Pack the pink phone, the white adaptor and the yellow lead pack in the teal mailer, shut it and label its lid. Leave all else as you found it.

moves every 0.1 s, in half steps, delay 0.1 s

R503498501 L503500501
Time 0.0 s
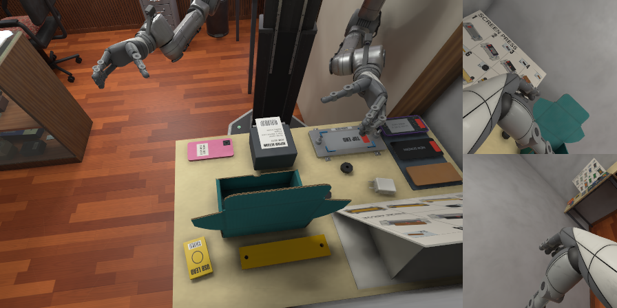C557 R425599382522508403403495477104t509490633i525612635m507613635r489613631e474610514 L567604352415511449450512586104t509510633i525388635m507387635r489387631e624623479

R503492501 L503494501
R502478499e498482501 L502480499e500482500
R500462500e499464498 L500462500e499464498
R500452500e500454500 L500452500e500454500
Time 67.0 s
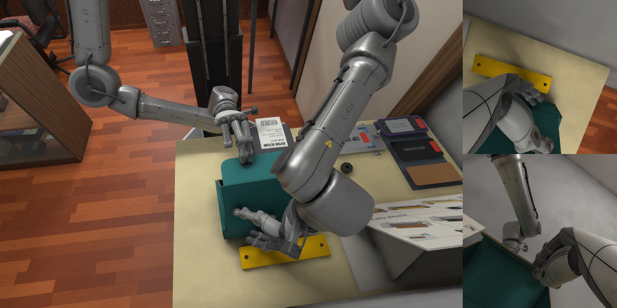C557 R506610321516532407505405468000t518547633i524562635m509564634r489547560e411600374 L506630290421551534459414532071t512492634i526406635m506404636r489456571e566559363

Rt504533482 Lt500499500
Rt504532482m499482492 Lm497515498
Rt504532481 Lm497515498
R502512493511502503500t503528486i498484494m499484493 Lm497516498
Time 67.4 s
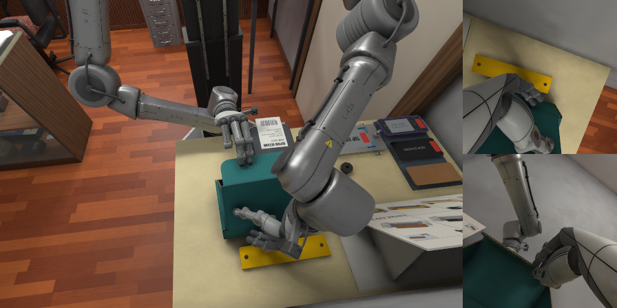C557 R505611320517532407505405468000t518547633i525562635m507564634r489547560e411599374 L506630290421550534459414532071t512493634i526406635m506404636r489456571e566559363

R503516495516502505500t502524488i498486495m498486494
R503520495519500507500t502522490i498487496m498487495
R502524493518500505500t502521490i498488495m498487495 Lm498517497
R501524491518500505500t502522491i499489496m498488496
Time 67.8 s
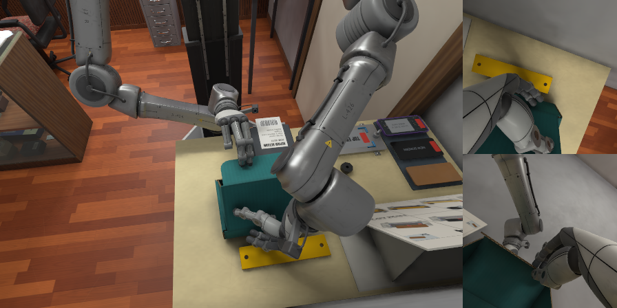C557 R505611321515537408506407463003t518544634i525563635m508565634r489547560e411600375 L506630290421551534459414532070t512492634i526406635m506404636r489456571e566559363

R503526489518500505500t502522490
R501524489516500505500t503524491m499489497 Lm497517497
Rt503523491i499490497m500490497 Lm497517497
Rt502519494i500493498m500492498
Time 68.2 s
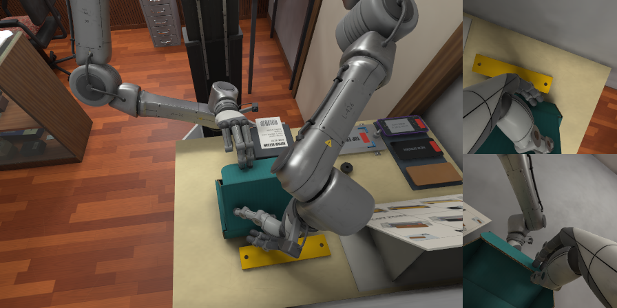C557 R506614321516542411506409458010t516538635i525563635m507566634r489547560e411600376 L506630290421551534459415532070t512492634i526406635m507405635r489456571e566559363

Rt502513496i500495499m500495499r500499502 Lm497517497
Rt502512496i500495499r500499503
Rt502513496m499494499r500498504
R501506496t502514496r500499503
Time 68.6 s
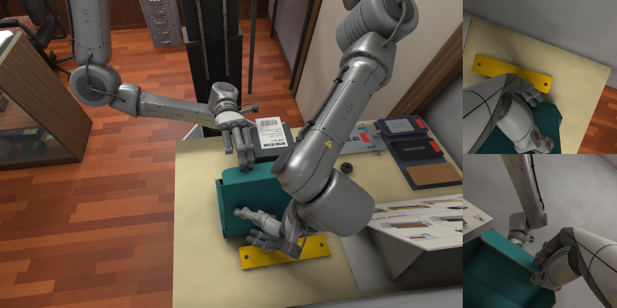C557 R506615320515544412507410456014t516536636i525565636m508567635r489546562e410601376 L506630290421551534459414531068t512492634i526406635m506408635r489456571e566559363

Lm498512498
Rt502516496i499493498m499492498 Lm499510499
Rt501510497i499497499 Lm499505500
Rt501507498m500496499 Lm499501501
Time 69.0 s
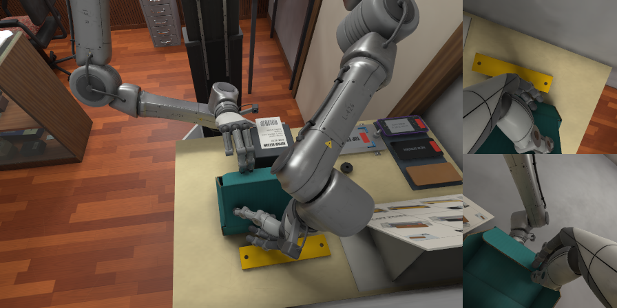C557 R506616320515546412508411455005t517542634i525561635m507565635r489545565e410601376 L506630290421550535459414531064t512492634i526406635m505417634r489456571e566559363

Rt500505498r500500501 Lm500498501
Rt500504498 Lm500496501
R503502503502502499500t500502499i501501500m500498499 L500500508498500501500t500501500m500494501
R505506509504506501500t499496501i501504501m500501500r500499503 L501500510496504499500m501493501
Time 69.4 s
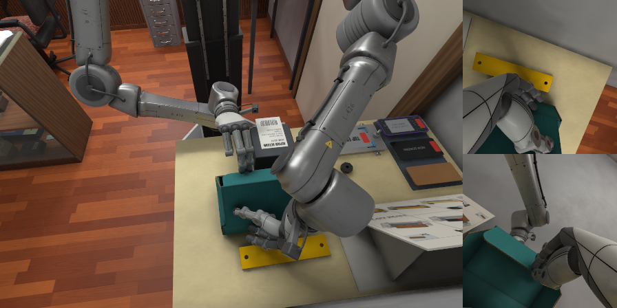C557 R506616320514546413508411454000t518546633i525560634m507564635r489545566e410600376 L506630290421550535459414530064t512491634i526406635m505415635r489456571e566559363

R506508513507508502500t498489501i501507501m500504500r500499505 L501500510491504499500m502493500
R502508514507504502500t498488501i500507501m500505501 L501500510489502497500
R500510515509502501500i500506501m500504501 L502500512487500498500m501497500
R498510515513500502500i500505500m500503501r500500501 L502500512485502498500
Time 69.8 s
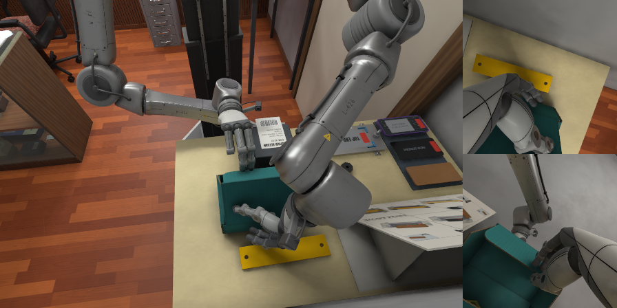C557 R506618322511550414507414450015t516535634i525566635m507567635r489544571e413602378 L506630291422553533459416536069t512492634i526406635m507407635r489456571e569560365

R498512513515500502500 L500502513483502499500e532508515
R497514511518500503500t500499500i500501500 L500502513482500497500
R499512509515500502500i500499500 L499502511485500498500
R500506506m500498500
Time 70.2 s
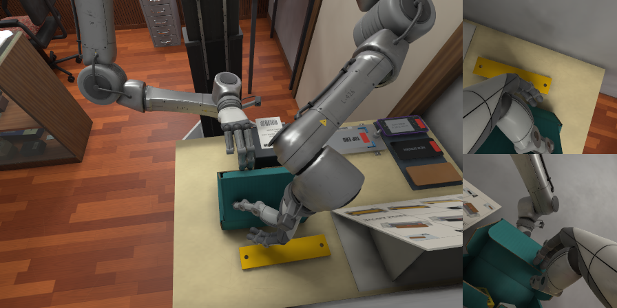C557 R506621325510560420508420441021t516533634i525570635m507571636r489544571e412604381 L506630292422557527457421545071t511494634i526406635m507406635r489456571e577562368

Lt500497501
R500500500m500498500
hold
R503496501500504500500 L498504507497504499500t501497500
R507488502500508500500m500499500e524504497 L496508508497510499500
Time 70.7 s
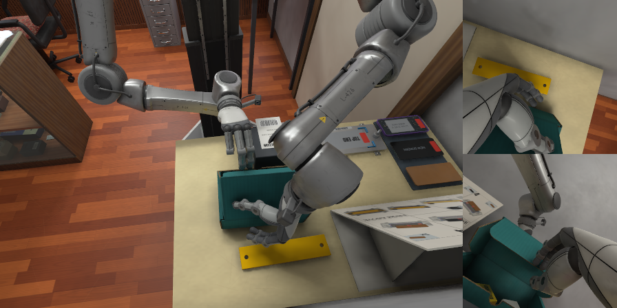C557 R506621325510561421508421439020t516533634i525569635m507569635r489544571e412604382 L506630292422557526458422546071t511493634i526406635m507406635r489456571e578562369

R508484504502510499500 L494510508499512498500t501497500
R504486507503506501500 L498510507
R501492510504502501500 L499512509497502499500
R498496515504500501500m500502500 L498512513
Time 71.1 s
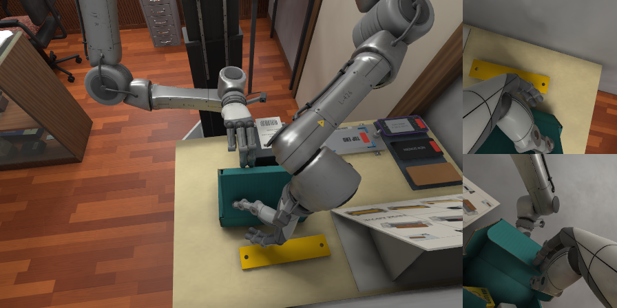C557 R507619326506562422505422438018t516533634i525568635m507566635r489544571e415605382 L505631293424557530460422548070t512492634i526406635m507406635r489456571e576562368

R498504515504500501500m500503501 L499510511491500499500
R498512515504500501500 L500508508487500498500t500497500
R498518513506500500500m500502501 L500506508482502497500t500498499
R499522511508500500500 L500504506480502498500
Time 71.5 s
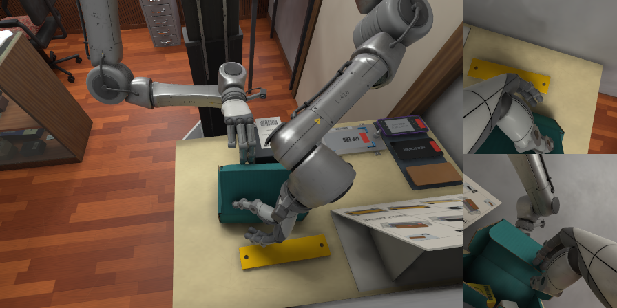C557 R507620329505564424505424436020t516533634i525568635m507569635r489544571e415606384 L505633294424559528460424551069t512491634i526406635m507406635r489456571e578564370

R500518506506500500500 L500504508485502498500
R499508504504500501500
L499502504
L499504504t500501501
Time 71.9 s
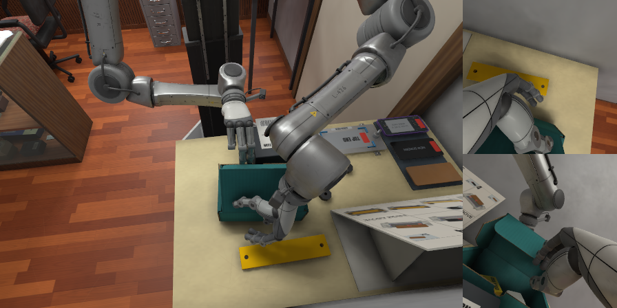C557 R506623330505568427505426432020t516533634i525568635m507569635r489544571e415607386 L505633294425562523460430558067t512490633i526406635m507406635r489456571e581566372

hold
R501496510t499496500i500504500m500505501 L501500497t501495501i500503500m500504500
R500492527t499493500i500507500m500510500e501502504 L501494483t501492500i500507500m500507500
R491486545t498490500i500510500m500514500e493504513 L509478468t502489500i500510500m500510500
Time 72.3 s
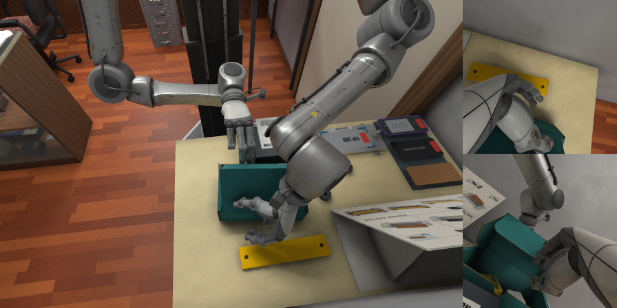C557 R506623331505568427505427432021t516532634i525569635m507570635r489544571e415607386 L505633294425562523460429558066t512489634i526407635m507407635r489456571e581566372

R476482556t499492500i500508501m500513500e479504521 L524462457t501497500i500510500m500505500
R469478554502502493500i500505500m500509500e475506529 L535450459492498502500t500497500i500505500m500505500
R470476539506508479500m500500499e478508530 L542440468480496504500i500501500m500502500
R474472523509512470500m500495500e484508530 L550432484473494507500t501486498i499506499m500508498r500500499
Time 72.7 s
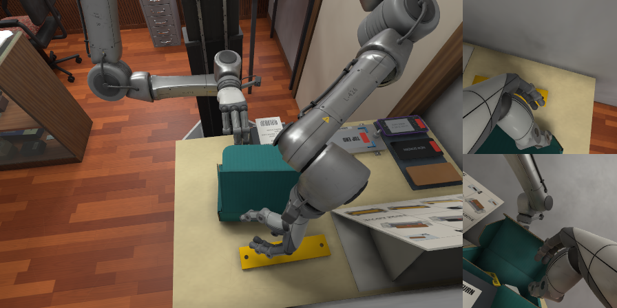C557 R503620341506569427504427432044t514522634i525580636m507586636r489544571e412608391 L509627285424562521460430560048t513481634i526418636m507416635r489456571e580561369

R474470512511514467500e486506528 L560422504468490506500t500499500i500502500m500502500r500500501
R471466503511514467500e486504521 L566418523468488506500t500495499i500504499m500504499r501500500
R469466495511514467500e485502517 L567422540470486503500t499505501i501498501m500498501r500500501
R465470488511516467500e485502517 L567430552471486503500i500498500
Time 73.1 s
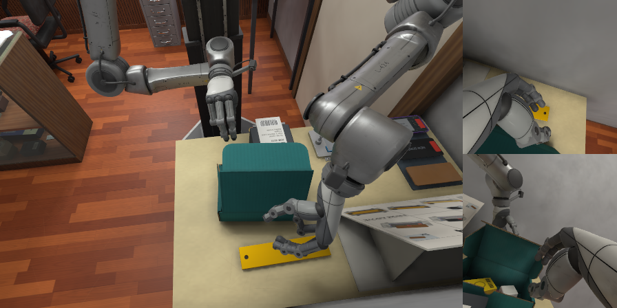C557 R497614344516571432481434427043t514521634i525580635m507581635r489544571e408609397 L521612284422562503458443570038t514476634i525422635m507421635r489456571e597560378

R461472483510516465500e482500516 L569440564473486500500
R458476480510516465500e478498515 L572454574474486498500
R457478476511516467500e477498514 L571468580476484497500
R454482475511516467500e475496514 L569484587475484495500
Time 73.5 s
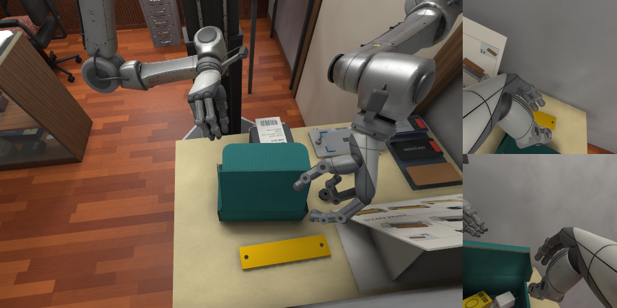C557 R490608341527571435459448425043t514521634i525580635m507581636r489544571e404609401 L536600295423561483450458576042t514478634i525420635m507419635r489456571e615562396

R454486473511514467500 L566496590477484495500
R456490472511514467500 L562508591477484493500
R456492472511514467500 L559520593478484490500
R461494475511514467500e480496515 L550530587477484486500
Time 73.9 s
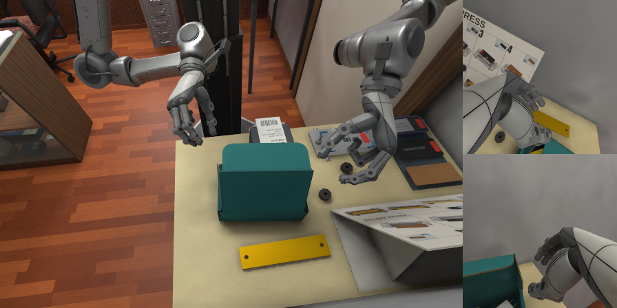C557 R482605335537569438441466427043t514521634i525580635m507581636r489544571e398608404 L550598312429560464439474575042t514478634i525420635m507419635r489456571e624569420

R465496475511514467500e483498512 L538536574476484483500
R474498477513512467500e490500514 L513542542480486483500
R481502479513510467500e497502516 L483546499489492491500
R497514476511508474500e509506508 L470538478
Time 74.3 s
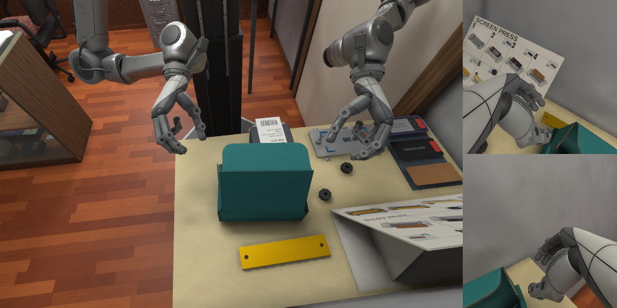C557 R475604330548564440429488431043t514521634i525580635m507581636r489544571e394608408 L559605325441561447429492571043t514478634i525420635m507419635r489456571e622580441

R518530465505506484500e523508493 L478520484497500499500
R526530469 L493504498
R517514486
hold
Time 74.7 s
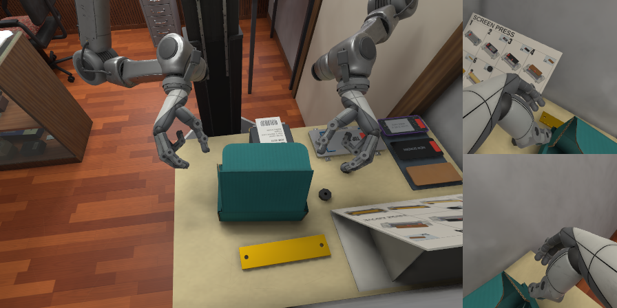C557 R478609323554560441426502433043t514521634i525580635m507581636r489544571e397609407 L555610322442560445429495570043t514478634i525420635m507419635r489456571e617585439

R497498505500500500500
hold
hold
hold
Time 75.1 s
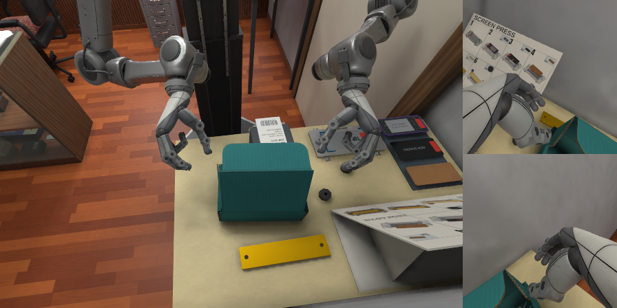C557 R478609323554560441425502433043t514521634i525580635m507581636r489544571e398609407 L555610322442560445429495570043t514478634i525420635m507419635r489456571e617585439

R498498501 L498500501
hold
hold
hold
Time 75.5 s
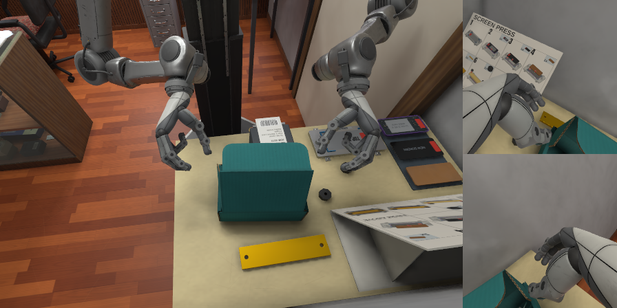C557 R478609323554560441425501433043t514521634i525580635m507581636r489544571e398609407 L555610322442560445429495570043t514478634i525420635m507419635r489456571e617586439

R511516509502508493500t501503500i500497500m500496500 L486514509500492508500t501496500i500503500m500504500
R524532516502516485500t501505500i500496500m500495500 L474530517501486516500t501494500i500504500m500505500e459542517
R531540519500520481500i500496500m500495500 L465540522502482520500i500504500m500505500e446552523
R531538518500520481500t501504500i500496500m500495500 L464538520502482520500t501495500i500504500m500505500e445552524
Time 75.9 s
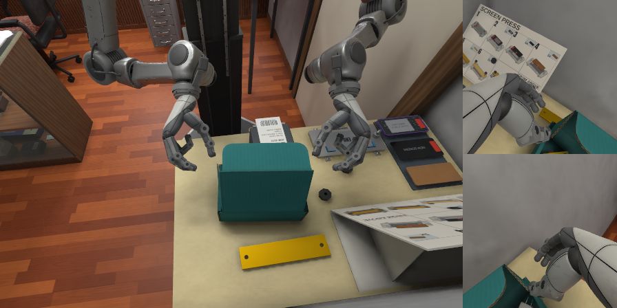C557 R481614324554557438421507439036t514525634i525577635m507577636r489544571e402611411 L552614324441556442425489565035t515474634i525423635m507423635r489456571e613590441

R531538513501518483500t501504500i500496500m500495500 L464536513502482520500t501496500i500504500m500505500
R528534504502516485500t501504500i500496500m500494500 L466532506502484518500t501496500i500504500m500505500
R522518489501510489500t501504500i500496500m500494500e534506496 L474516491500490513500t501496500i500504500m500505500
R514502477t501504500i500496500m500494500e522500476 L482504476t501496500i500504500m500505500
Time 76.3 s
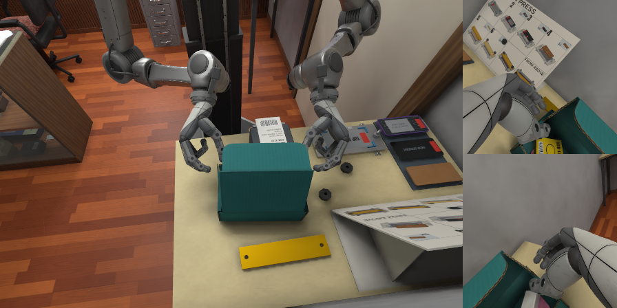C557 R488621325552551431416517449026t515529634i525572635m507570636r489544571e412615417 L545621326441549436420478556024t515469634i525428635m507429635r489456571e601600446

R509494468t501504500i500496500m500494500e516498470 L488494468t501496500i500504500m500505500
R507492468502500499500t501504500i500496500m500494500e516498472 L488492468t501496500i500504500m500505500
R505494482t501504500i500496500m500494500e511498482 L492492482t501496500i500504500m500505500
Rt501504500i500496500m500494499e504498492 Lt501496500i500504500m500505500
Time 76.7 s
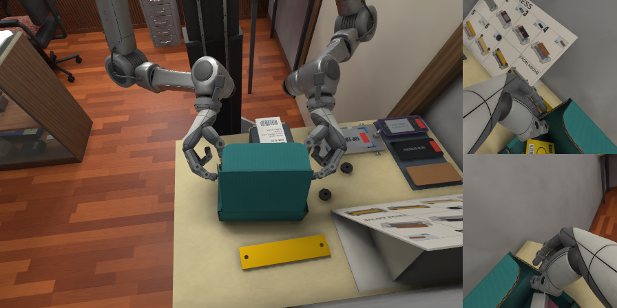C557 R490620319552551431415518450014t516534634i525567635m507563636r489544571e416615412 L543620319441548435420477555014t516464634i525433635m507436636r489456571e597602441

Rt501504500i500496500m500500499 Lt501496500i500504500m501500500
Rt501504500i500495500 Lt501496500i500504500m500499499
Rt501504500i500495500m500501500 Lt501496500i500504500m500499499
R500498500499502498500t501504500i500495500 L498500501501500502500t501496500i500499500
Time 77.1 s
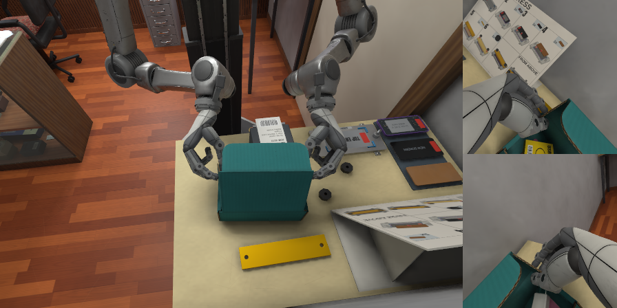C557 R490620319552551431415518450007t517539634i526562636m507562635r489544571e416615411 L543620319441549435420477555007t517459634i525437635m507436635r489456571e597602440

R503500503498506492500t501504500i500501500 L494502502499494509500t500498499i500501499m500502499
R510502505497512484500t500501499i500498499m500499499 L489504506497490518500t500494497i499504498m500505498r500500498
R513504507496516480500t500506498i499494498m500496498r500500499 L483506507496488522500t501489496i499508498m499507498r500500497
R512506505496516480500t501511496i498491497m499493497r500500497 L483506505494486521500t501487495m499508497r500500497
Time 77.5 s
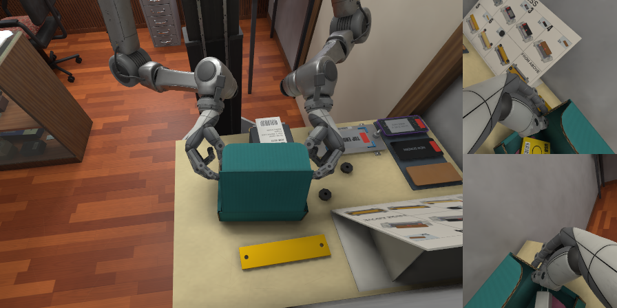C557 R491620319551546428414524455005t517541634i526562636m507563635r489544571e419615413 L542620319441543432419471552006t517458634i525437635m507435635r489456570e594604442

R508508498496506487500t501513496i498491497m499492497 L486508502496488514500t501487495i499506498r500500497
R503512489498494492500t501513496r500500497 L488514502498492507500t501486495r500500497e460520513
R498514482499488498500t501513495r500500497 L491518499499494504500t501486495r500500497e459518511
R498516480502486499500t501513495r500500497 L491520499501496502500t501486495r500499497e459518511
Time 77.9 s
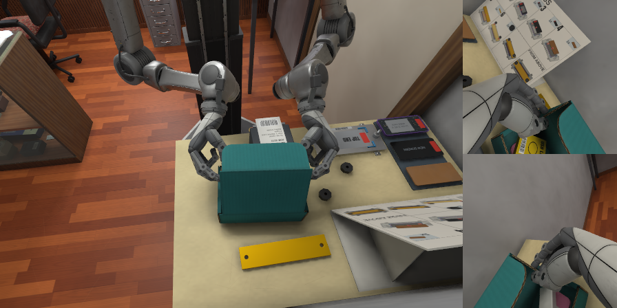C557 R492622318552541425415529457004t517541634i526561636m507563636r489544568e421616415 L541622320444537426417467545006t517459634i526439635m507435635r489456566e585608445

R499518484503486501500t501512496m500491496r500500497 L494518500502496499500t501486495i499504499r500499497
R498520486501488504500t501512496r500501497e484498497 L494520500503496497500t501486496r500499497
R498520488501488504500t501512496r500501497e493500504 L494520500503496497500t501486496r500499497
R498520488503490503500t501512496r500501497e497500505 L494518500503496497500t501486496m499510496
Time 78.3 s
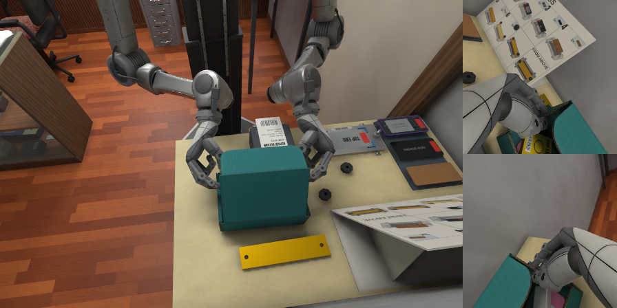C557 R491626315556542429417527451003t517542634i526560635m507562636r489544564e417615413 L540626319448539424415468541006t517459634i526438635m507434636r489455562e578611447

Rt501512496 L496512501t501487495i499506498r500499498
R501508497503496501500t501512496i498493498r500501498 Lt501487495r500499499
R502504499t501512496 Lt501487495
Rt501512496r500502499 Lt501487496
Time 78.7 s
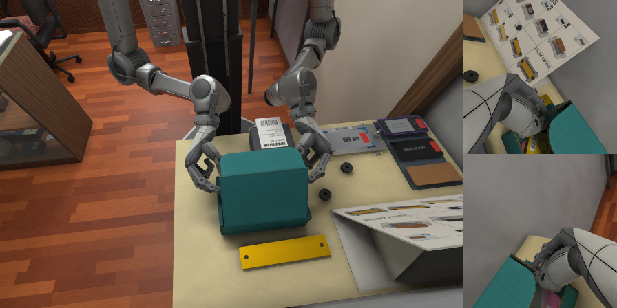C557 R491628314557543430418526449003t517542634i526560635m508562635r489545561e417615414 L540628320451540423413469539006t517458634i526438635m507435636r489454560e576612448

Rt501511497i499494498m499493497 Lt501490497i499504499m500507497
R504502501501504504500t501509497i499495498m499494497 Lt500497499i500501500m500502499
R504502501500508506500t500508498i499496499m499495498 L500500500t500500499i500499500m500499500
R506502500500512508500t500507498 L502500499t500501500
R504500501500512508500t500506499r500499500 L503498503i500499500m500499500
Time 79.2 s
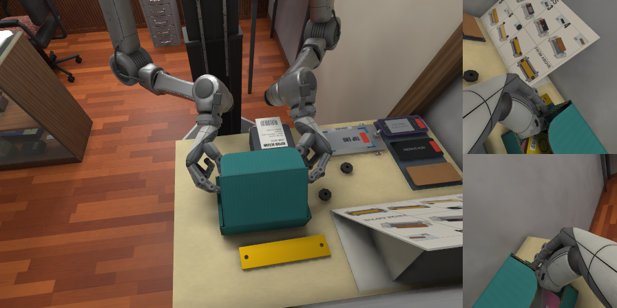C557 R491628314554544428416524452003t517542634i526560635m507561635r489547560e419615414 L540628320450540423414469539008t517460634i527438635m507435635r489453560e576612448

R504500501500512508500t500505499i499497499m500497499r500499501 L504494518t500501500i500499500m500498500
R503500501500512506500t500504499 L507490536t500502500i500497500m500497500
R501500502501508504500t500504498m500498499r500500501 L521484546t499508500i500493500m500494500r500501503
R501500502501504502500t500504499r500500501 L537478545502500499500t498512500i500490500m500491500r500501506e541486537
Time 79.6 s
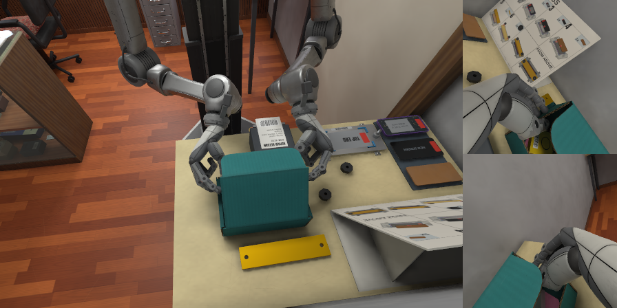C557 R491628314545547424411519459001t517542634i525560636m507560635r489546561e426616414 L541627323450540423414468540011t517462634i526436635m507432635r489453560e577612451

Rt500503499r500499501 L546472521511502496500t498514500i499488500m500490500r500501506e559476500
Rt500503499r500499501 L548468491521504493500t498512500i499488500m500489500r500501506e570470455
Rt500503499 L543462449530508495500t498511500i499489500m500489500r500501505e572460402
L535460418534512496500t498510500i500489500m500489500r500502504e569450365
